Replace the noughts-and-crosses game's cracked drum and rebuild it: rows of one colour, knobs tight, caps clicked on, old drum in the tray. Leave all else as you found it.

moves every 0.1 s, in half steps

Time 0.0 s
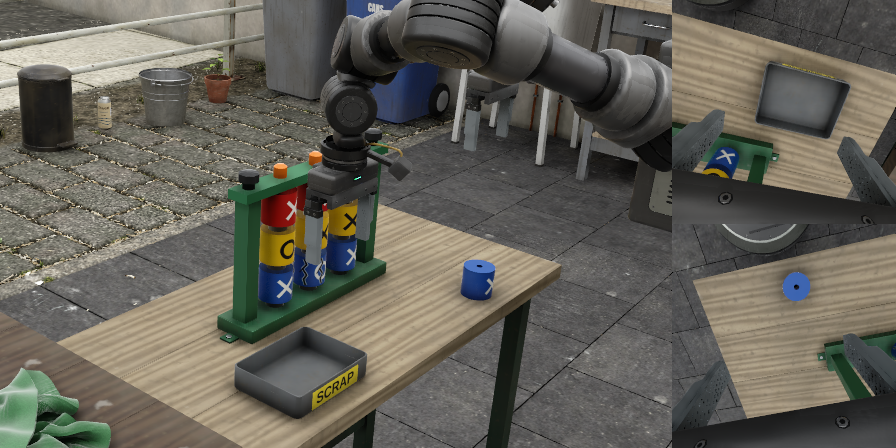C524 R575634655500600500440500420110e626528676 L509650563500600500440500420110e535554513

hold
R500494500 L500494500
R500482500e500482500 L500482500e500482500
R500470500e500470500 L500470500e500470500
R502468499e498466501 L501466502e498466501
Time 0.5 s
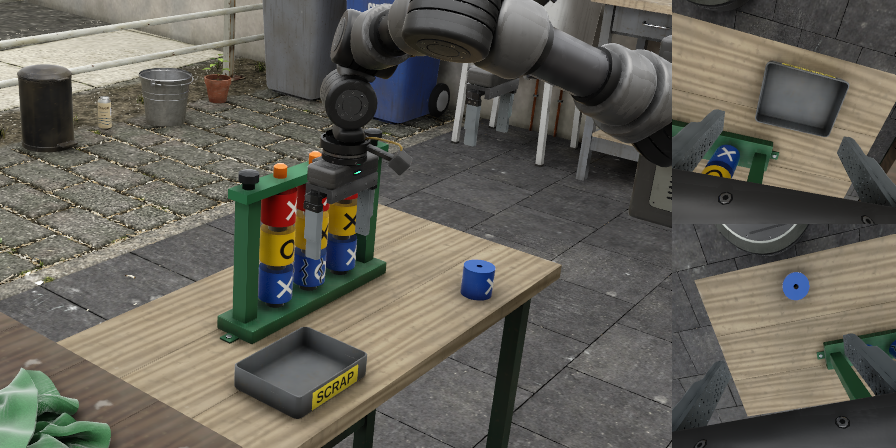C524 R575631655500600500440500420110e626525676 L509647563500600500440500420110e535551513

R502482499e498480501 L502480499e498480501
hold
hold
hold
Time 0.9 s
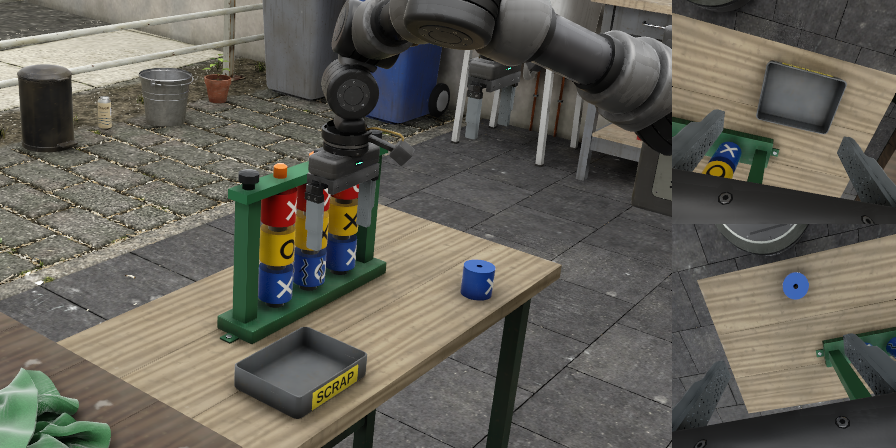C524 R575629655500600500440500420110e626523676 L509645562500600500440500420110e535549513

hold
R502498501
R502494501 L502492501
R500484500 L501480502
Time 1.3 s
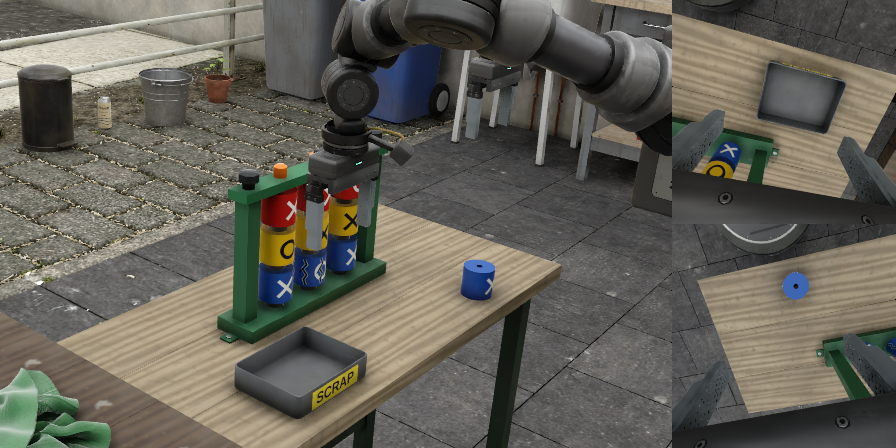C524 R575629655500600500440500420110e626522676 L509644562500600500440500420110e535549513

R500466500 L501456502
R500444500 L500424500
R502432499 L502398499
R502440499 L502386499e541428505
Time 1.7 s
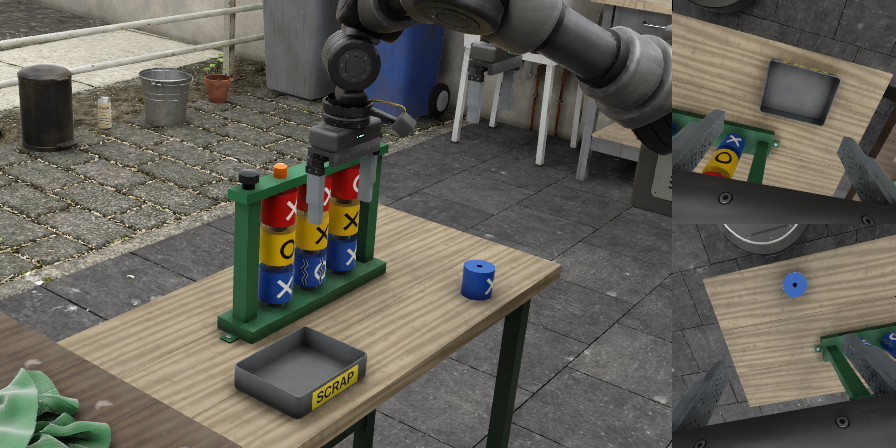C524 R575620655500600500440500420110e630518675 L509632563500600500440500420110e539542512

R502462499 L502396499
R501484502 L500422500
L499452502
R498500501 L498478501
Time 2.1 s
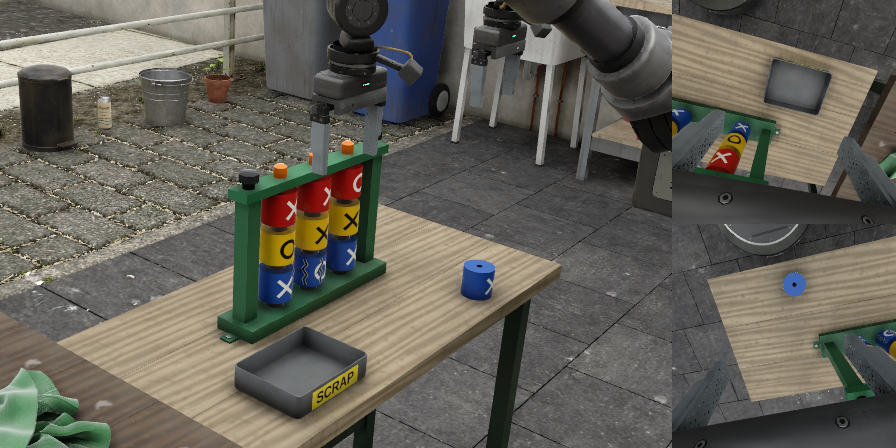C524 R575615655500600500440500420110e633516674 L509616563500600500440500420110e545532513

hold
hold
hold
hold
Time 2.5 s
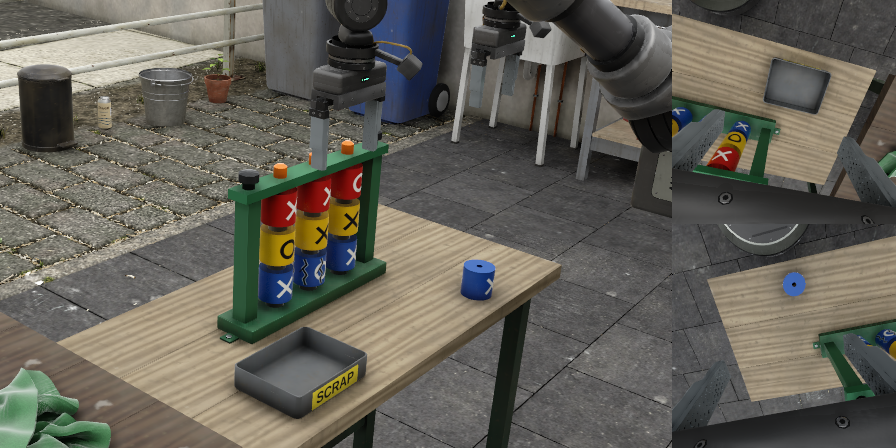C524 R575615655500600500440500420110e633516674 L509615563500600500440500420110e545532513

B504500508
B512500523
L499502498 B522501543
R493502498 L495504497 B529501557
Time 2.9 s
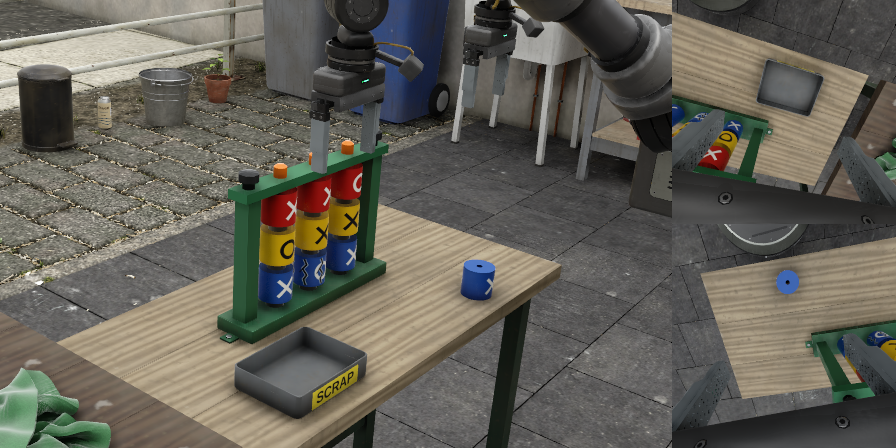C524 R568615652499600500445500416110e624516674 L508614556500600500445500416110e546532509

B533502564
L497502497 B532502562
B529501555
B520501538
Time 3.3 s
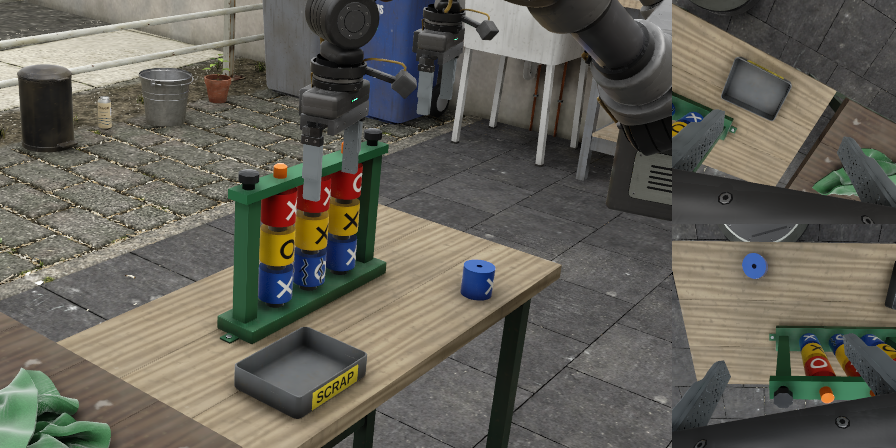C524 R546615639500600500461500408110e599516672 L504615534500600500461500408110e551532495

B510500519
R506498505 L504496505
hold
hold
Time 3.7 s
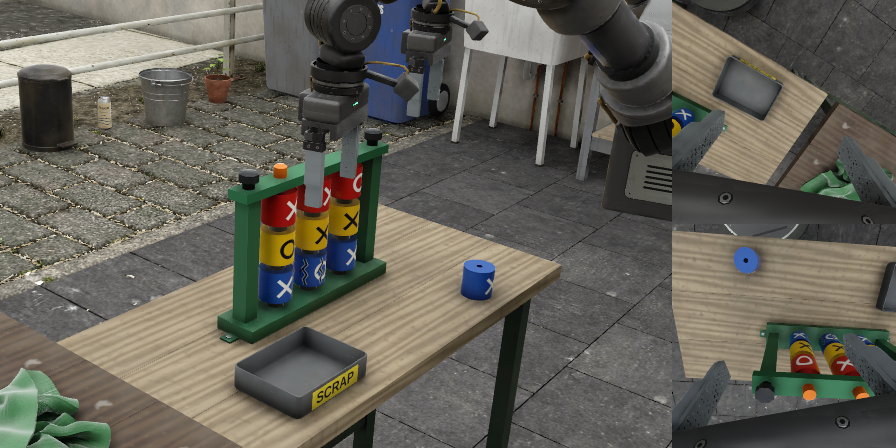C524 R543615637500600500464500407110e594516671 L505615531500600500464500407110e552532493

hold
hold
hold
hold
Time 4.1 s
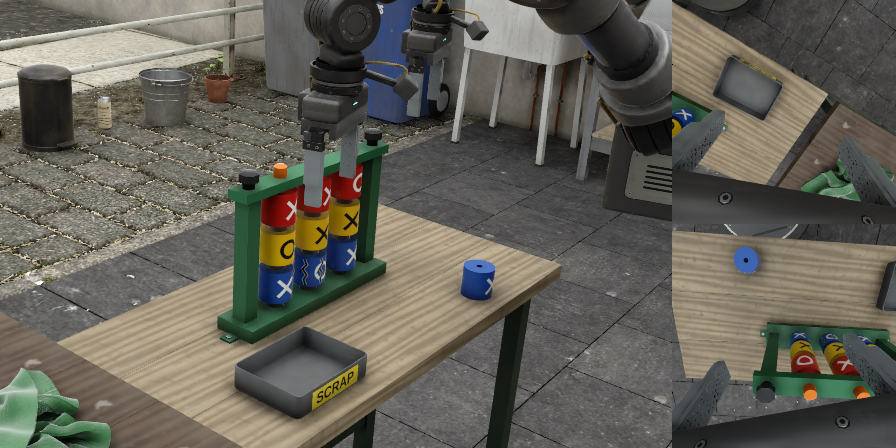C524 R543615637500600500464500407110e594516671 L504615531500600500464500407110e552532493

hold
R508500512500512500460
R515500523500528500460
R520500534500552500460
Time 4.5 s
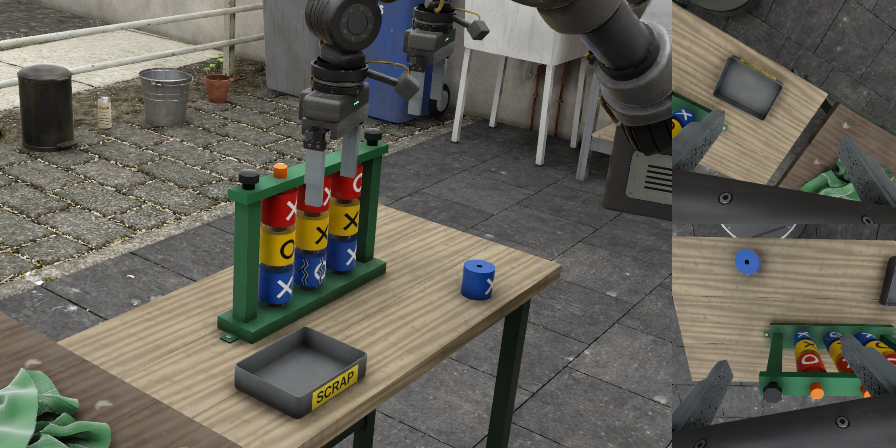C524 R545615639500600500457500410097e594515673 L504615531500600500464500407110e552532493

R523498537500570500460
R526500538500586500467
R526500538500592500500
R525500536500596500500
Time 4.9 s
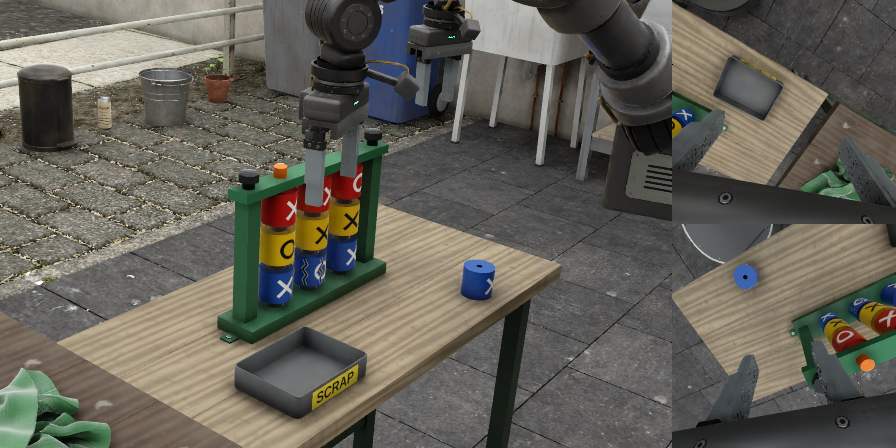C524 R549615646500600500418500443050e596516683 L505615531500600500464500407110e552532493

R523498537500596500500e514502546
R523500537500596500500e514502542
R523500537500596500500
R525500536500596500500
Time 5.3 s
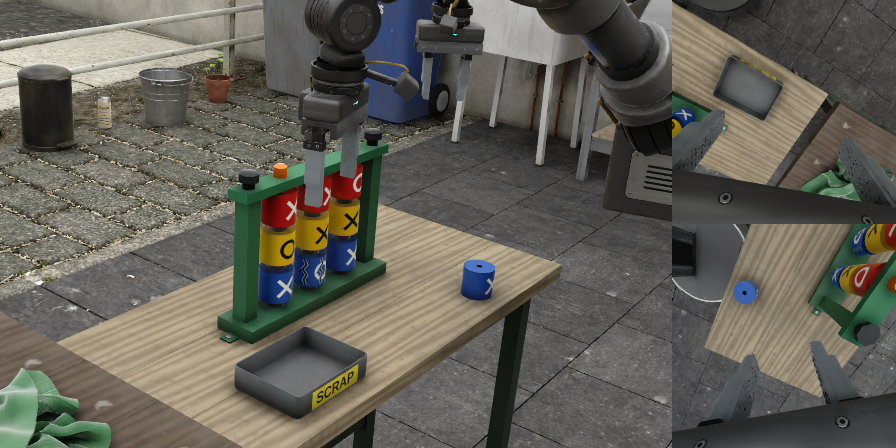C524 R553615653500600500400500503050e598516691 L505615531500600500464500407110e552532493

R526498538500596500500
R524500539500596500500
R523500537500596500500e518504539
R523500537500596500500e519502536
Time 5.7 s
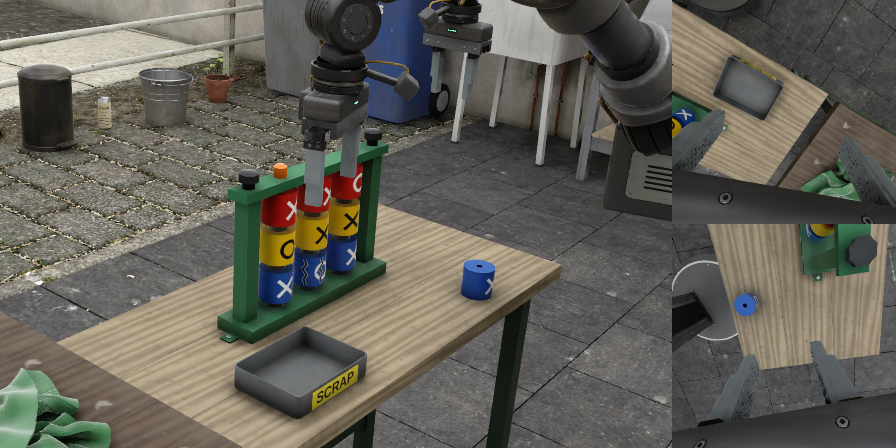C524 R558615660500600500421500561050e601518701 L504615531500600500464500407110e552532493

R525498536500596500500e521502536
R525500536500596500500e520506540
R523500537500596500500e520508538
R524500539499596498500e521508536
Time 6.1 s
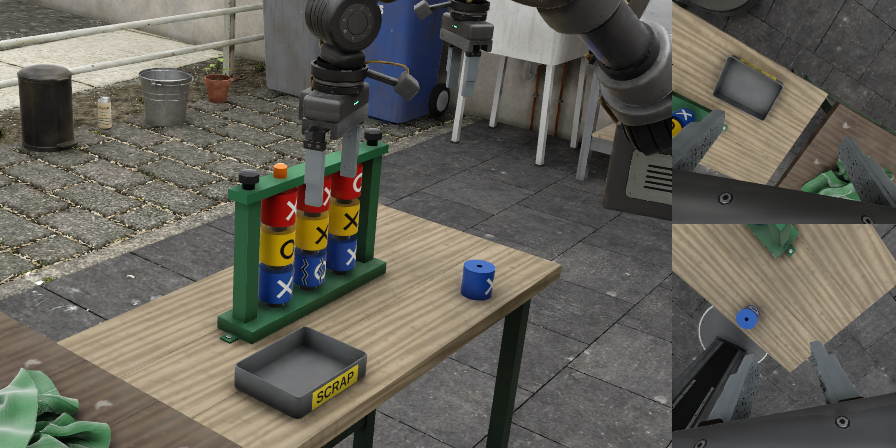C524 R562615667499600500472500596050e605519708 L505615531500600500464500407110e552532493

R523500537499596498500
R525500536500596500500
R525500536502596499500
R525498536502596499500e526504530
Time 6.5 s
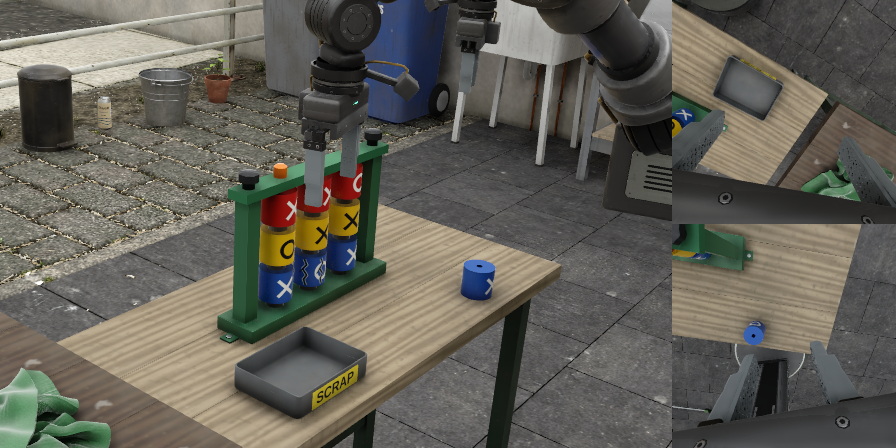C524 R567615674500600500535500594050e610521715 L505615531500600500464500407110e552532493

R523500537500596500500e527504529
R523500537500596500500e530504531
R523500537500596500500e530508531
R524500539500596500500e529508529
